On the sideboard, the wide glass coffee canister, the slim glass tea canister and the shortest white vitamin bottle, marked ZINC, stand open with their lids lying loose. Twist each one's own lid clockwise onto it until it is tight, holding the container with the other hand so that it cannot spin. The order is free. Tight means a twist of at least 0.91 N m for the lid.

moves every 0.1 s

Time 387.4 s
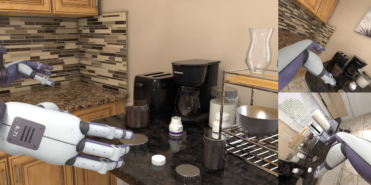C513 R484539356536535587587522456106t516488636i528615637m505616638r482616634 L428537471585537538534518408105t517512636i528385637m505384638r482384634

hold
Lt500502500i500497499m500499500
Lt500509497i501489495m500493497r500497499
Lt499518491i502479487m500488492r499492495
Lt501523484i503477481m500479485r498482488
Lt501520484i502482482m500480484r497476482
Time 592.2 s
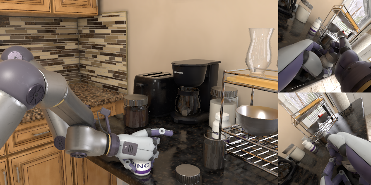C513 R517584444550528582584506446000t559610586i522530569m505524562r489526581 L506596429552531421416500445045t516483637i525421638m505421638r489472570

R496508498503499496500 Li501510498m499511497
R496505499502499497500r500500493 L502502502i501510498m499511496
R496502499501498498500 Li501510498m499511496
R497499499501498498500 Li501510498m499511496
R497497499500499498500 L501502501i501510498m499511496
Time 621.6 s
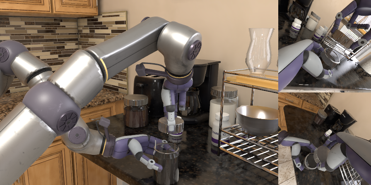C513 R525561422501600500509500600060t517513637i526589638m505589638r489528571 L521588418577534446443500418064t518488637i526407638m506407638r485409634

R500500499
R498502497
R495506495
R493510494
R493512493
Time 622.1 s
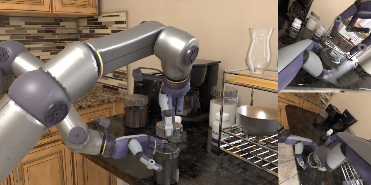C513 R522564420501600500509500600060t517513637i526589638m505589638r489528571 L521588418577534446442500418064t518488637i526407638m506407638r485409634

R495512495
R497510497
R499508499
R500507500 Lt501469494m500509499r500505500
hold
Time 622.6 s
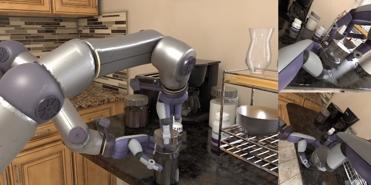C513 R521568419501600500509500600060t517513637i526589638m506589638r489528571 L521588418577534446443500418064t518488637i526407638m506407638r485409634

hold
hold
R500503500
R500507500
R500508500
R500507500500502500500
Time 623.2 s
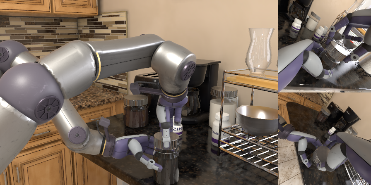C513 R521571419501600500509500600060t517513637i526589638m505589638r489528571 L521588418577534446443500418064t518488637i526407638m506407638r485409634

R501505500501512500500
R501502500501524500500
R501502500500532501500 Lt500469494i499519498
R500502500500535501500
R500502500501536500500
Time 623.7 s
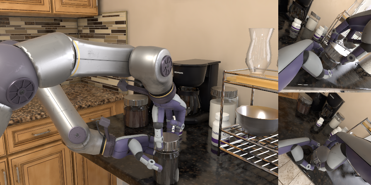C513 R521571418500600500556500583060t517513637i526589638m506589638r489528571 L521588418577534446442500418064t517488637i526407638m506407638r485409634

R500502501501536499500
R500502501501537500500
R500502501500540500500
R500503501500545500500
R500503500501549500500
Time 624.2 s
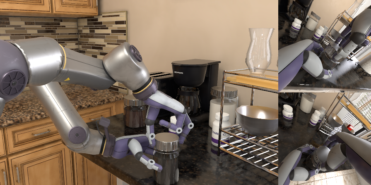C513 R522572418500600500595500530060t516513637i526589638m506589638r489528571 L521588418577534446442500418064t517488637i526407638m505407638r485409634

R501503500501550500500
R501503500500545500500
R500503500499537500500t502531494i499485498
R500503499499525500500t501515499i500493500m500492499
Rt501500500i500501500m500501500
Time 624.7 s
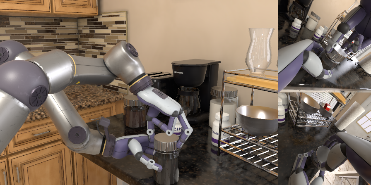C513 R522572418501600501591500459061t516512637i526589638m505589638r489528571 L521588418577534446442500418064t517488637i526407638m506407638r485409634

R500503500500503500500t500499500
Rt500499500i500502500m500502500
Rt500499500i500502500m500502500
Rt500498500i500503500m500503500
Rt500492500i501508500m500508500r500501507 Lt499469494i499518498
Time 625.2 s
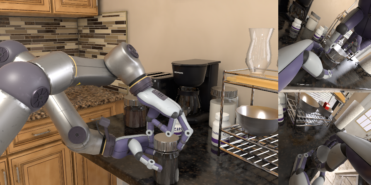C513 R522572418501600501591500458068t516509637i526593638m506593638r489528571 L521588418577534446443500418064t517488637i526407638m506407638r485409634

Rt500494500i501506500m500506500r500501510
Rm500504500r500501512
Rt501500500i500501500r500502510
R500499500500493500500t500501500r500502507
R500499500499481500500
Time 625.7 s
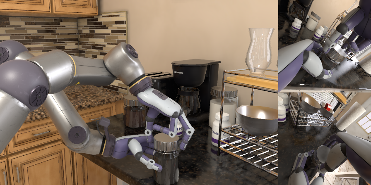C513 R522572418501600500594500465078t517504637i527598638m506599638r489530586 L521588418577534446443500418064t517488637i526407638m506407638r485409634

R500499500499467500500r500501502
R500499500500457500500
R500499500500452500500
R499499500500451500500
R500498500500454499500
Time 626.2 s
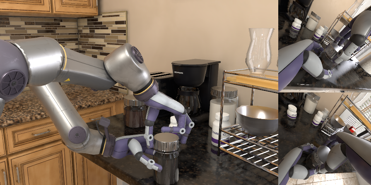C513 R521572418500600499590500544078t516504637i527598638m505599638r489531588 L521588418577534446443500418064t517488637i526407638m505407638r485409634

R501498499501459499500
R501499499500462500500
R501499499500464500500
R500500500500464501500
R500500500500464501500t500503500i500497500m500496500
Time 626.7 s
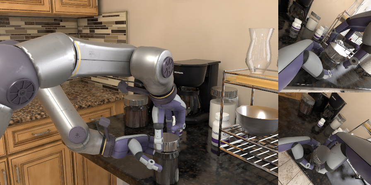C513 R521572418501600500540500591078t516504637i527598638m506598638r489531588 L521588418577534446443500418064t517488637i526407638m506407638r485409634

R499500501500466500500t500504500i500495500m500495500
R499499501500473500500t500504500m500495500
R500500500500485501500t500504500i500495500m500495500
Rt500504500i500495500m500495500
R500500500t500504500i500495500m500495500
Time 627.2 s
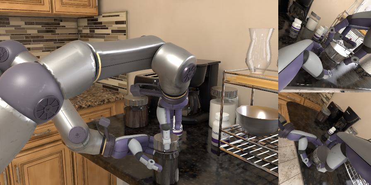C513 R521571418501600500509500600065t517510637i526592638m506591638r489531588 L521588418577534446443500418064t517488637i526407638m506407638r485409634

Rt500504500i500501500m500500499
Rt500502500i500499500m500498500
R500500500500503500500t501514499i499493499m500492498r500499497
R500500500500514500500t502525497i499486499m500486497r500498495
R500500500500526500500t502530495i499484498m500483496
R500500500501533500500r500499495
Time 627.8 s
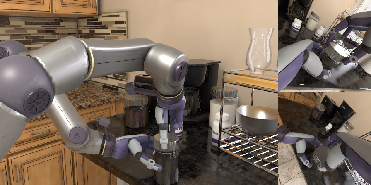C513 R521572418500600500529500596061t516513637i526590638m506590638r489529583 L521588418577534446442500418064t517488637i526407638m506407638r485409634

R500500500501535500500t502531494i499483498m500482496r500499495
R499499500501536500500r500499495
R499500501501536500500r500499495
R499500501501537499500r500499495
R500500501500542500500t503531494r500499495
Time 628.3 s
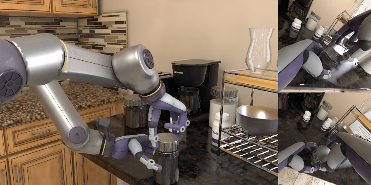C513 R521572418500600500582500557060t516513637i526590638m506590638r489528576 L521588418577534446442500418064t517488637i526407638m506407638r485409634

R500500501500546500500r500500495
R500500501500548500500 L500501500
R500500501500549500500 Lt499469494i500518498r500505499
R500500501500544500500 Li500518498r500505499
R500500500500535500500t503527496i499486499m500485497 Li500518498r500505499
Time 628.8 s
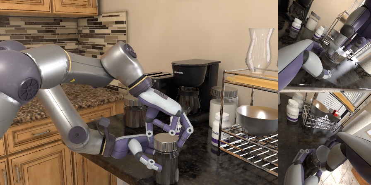C513 R521572418500600501597500475060t516513637i526590638m505590638r489528571 L521588418577534446442500418064t517488637i526407638m506407638r485409634

R500500500500521500500t501511499i500494500m500494499 Li500518499
R499500500499508500500t500499500i500501500m500501500 Li500518499r500505500
Ri500501500m500501500 Li500518498r500505500
Rt500499500i500502500m500502500 Li500519498r500505500
Rt500498500i500502500m500502500 Li500519498r500505499
Rt500496500i500504500m500504500r500500501 Li500518498r500505499
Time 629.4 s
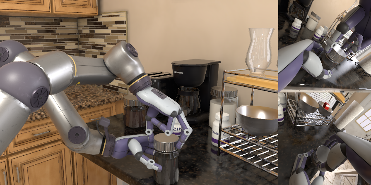C513 R521572418500600500591500458066t515510637i526592638m506592638r489528571 L521588418577534446443500418064t517487637i526407638m505407638r485409634

Rt501492500i501508500m500508500r500501509 Li500518498r500505499
Rt501494500i501505500m500505500r500501511 Li500518498r500505500
Rt501497500r500501511 Li500518498r500505500
R501500500500499500500r500502508 Li500518498r500505500
R501500500500489500500t500501500r500502506 Li500519498r500505500
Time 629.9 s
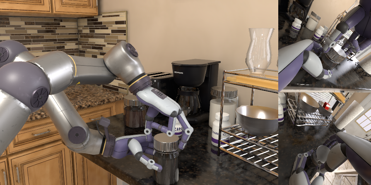C513 R521572418500600500591500458079t516503637i527599638m505599638r489529584 L521588418577534446443500418064t517487637i526407638m506407638r485409634

R500500500500475500500 Li500519498r500505499
R500499500500461500500r500501502 Li500518498r500505499
R500499500500452499500 Li500518498r500505499
R499499499500450499500 Li500518498r500505500
R499500499500453500500 Li500518498r500505500
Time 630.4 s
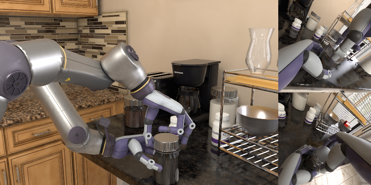C513 R521572418500600500598500518078t516504637i527599638m506599638r489531588 L521588418577534446443500418064t517487637i526407638m506407638r485409633

R500499499500457500500t500504500i500496500m500496500 Li500518498r500505500
R501499500500462500500m500495500 Li500518498r500505500
R501499500501470500500t500504500i500496500m500495500 Li500518498r500505500
R501500500501484500500t500504500i500496500m500495500 Li500518498r500505499
Rt500504500i500495500m500495500 Li500518498r500505499
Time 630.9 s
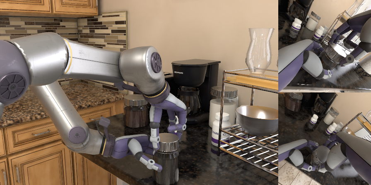C513 R521572418501600500564499577068t517509637i526594638m505593638r489531588 L521588418577534446443500418064t517487637i526407638m505406638r485409634

Rt500504500m500495500 Li500518498r500505499
Rt500504500i500495500m500499500 Li500518498r500505500
Rt500503500i500499500m500498500 Li500518498r500505500
Rt501515499i500493499m500492498r500499497 Li500518498r500505500
Rt502526497i499488499m500486497r500498495 Li500518498r500505500
Rt502530495i499485498m500484496 Li500518498r500505500
Rt502532494i499483498m500482496r500499495 Li500518498r500505499
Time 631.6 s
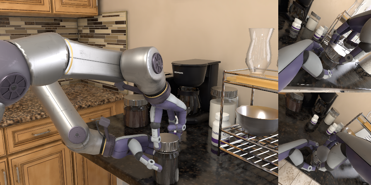C513 R521572418500600500564500577061t517513637i526590638m506590638r489529584 L521588418577534446443500418064t517487637i526407638m505407638r485409634

Rr500499495 Li500518498r500505499
R500500500500505500500r500499495 Li500518498r500505499
R500500500500516500500r500499495 Li500518498r500505500
R499501500500527500500r500499495 Li500518498r499505500
R499501501501536500500r500499495 Li500518498r499505500
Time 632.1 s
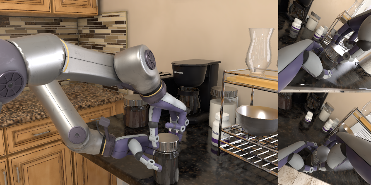C513 R521572418500600500579500562060t517513637i526590638m506590638r489528576 L521588418577534446443500418064t517487637i526407638m505407638r485409634

R500502501501541500500r500500495 Li500518499r499505500
R500502501500544500500 Li500518499r499505500
R500502501500547501500 Li500518498r499505499
R500503500500542500500 Lt499470495i500519498r499505499
R499503499500534500500t510531494i499485498m500481495r500500499 Li500519498r499505499
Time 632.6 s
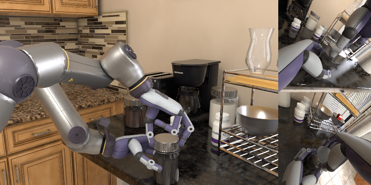C513 R522572419501600501599499488060t508513636i526588638m506590638r489528571 L521588418576534445442500419064t515487637i526407638m506406638r485408634

R499503498500521501500 Lt501470495i500519498r499505500
R499503499499509501500t515532494 Li500518498r499505500
Li500518498r499505500
Rt517532494 Lt503470495i500518498r499505499
R500503498500503501500 Li500518498r499505499
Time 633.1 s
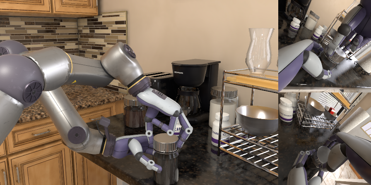C513 R521572419502600500596499472060t509513636i526588638m505590638r489528570 L521588417576534444441500419063t514487636i526407638m505407638r485408634

R500503499500510501500 Li500518498r499505499
R500502499500516501500t517532494 Lt503470495i500518498r499505500
R500502500500513501500i498484498m499484496 Li500519498r499505500
Li500519498r499505500
Rt517533494m499485496 Li500519498r499505500
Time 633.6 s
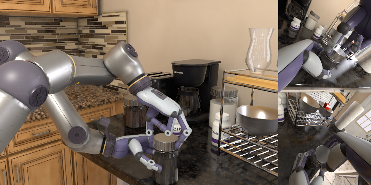C513 R521572418501600500591499459059t511513636i526588638m506587638r489528570 L521588418576534444441500419063t515487636i526407638m506407638r485408634

Li500519498r499505500
Lt503470495i500519498r499505500
R500502501500497500500t518533494i498484498m499486496 Li500519498r499505499
R500501501500492500500t513527496i498487498m499488497 Li500519498r499505499
R501501501500494500500t505510500i499495500m500496500 Li500519498r499505499
R501501501t497500500i500501500m500501500 Li500519498r499505500
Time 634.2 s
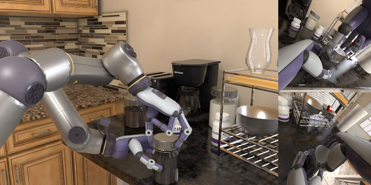C513 R521572418501600500594499467060t514512637i526589638m505587637r489528570 L521588418576534445441500419063t517487637i526407638m506407638r485408633

Rt497499500m500502500 Li500519498r499505500
Rt498499500i500502500m500502500 Li500519498r499505500
Rt500499500i500502500m500503500 Li500519498r499505500
Rt501496500i500505500m500505500r500500502 Li500519498r499505500
Rt503491500i501510500m500510500r500501509 Li500519498r499505500
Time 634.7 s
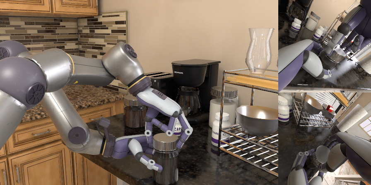C513 R521572418501600500594499466067t511508637i526592638m505591638r489528571 L521588418577534446442501418063t516487637i526407638m505407638r485408634

Rt504492500m500509500r500501512 Li500519498r499505500
Rt504496500r500501511 Li500519498r499505500
Ri500501500m500503500r500502509 Li500519498r499505499
R500496500502498500500t501501500 Li500519498r499505499
R500491499503496500500r500502504 Li500519498r499505500
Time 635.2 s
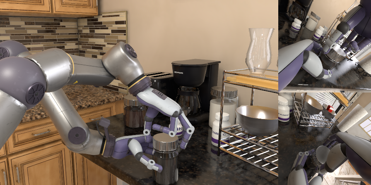C513 R521572418501600501594500467083t516502637i527601638m506601638r489530586 L521588418577534446442501418063t516487637i526407638m505407638r485408633

R500486498505494500500 Li500519498r499505500
R500485499507493500500 Li500519498r499505500
R499488498509490500500 Li500519498r499505500
R499492498511488500500 Li500519498r499505500
R499494497512488500500 Li500519498r499505500
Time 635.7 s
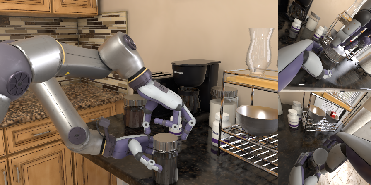C513 R521566418500599513598503481082t516502637i527601638m506601638r489531588 L521588418577534446442501418063t516487637i526407638m506407638r485408634

R499496498511488500500 Li500519498r499505500
R498495498511488500500 Li500519498r499505499
R499495498512488500500 Li500519498r499505499
R499496498512487500500 Li500519498r499505500
R499496498511488500500 Li500519498r499505500
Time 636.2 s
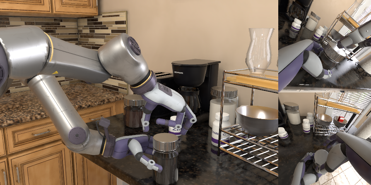C513 R520563418494593535600504507082t516502637i527601638m505601638r489531588 L521588418577534446442501418063t516487637i526407638m505407638r485408633

R499496498510490500500 Li500519498r499505500
R500497498508492500500 Li500519498r499505500
Li500519498r499505500
R500500500501499500500 Li500519498r499505500
R500500500 Li500519498r499505500
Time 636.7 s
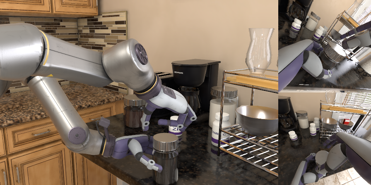C513 R520562418489589544598503519082t516502637i527601638m506601638r489531588 L521588418577534446442501418063t516487637i526407638m505407638r485408634

Li500519498r499505499
Lt503470495i500519498r499505499
Rt500499500i500502500m500496500 Li500519498r499505500
Rt501495501i501506501m500482498 Li500519498r499505500
Rt501490500i501511500m500454483 Li500519498r499505500
Rt501488499i501510500m500447470 Li500519498r499505500
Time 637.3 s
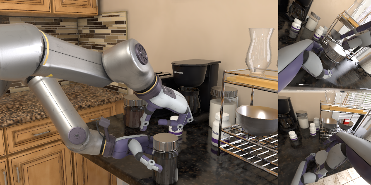C513 R520561418489589544598503519080t517496637i528607639m506578634r489531588 L521588418577534446442501418063t516487637i526407638m505407638r485408634

Ri501507499m500458465 Li500519498r499505500
Rm500480477 Li500519498r499505500
Rm500494490 Li500519498r499505500
Rm500498496 Li500519498r499505499
Rt500506501i500498501 Li500519498r499505499
R500505500t499505501i499495501m500499499 Li500519498r499505500
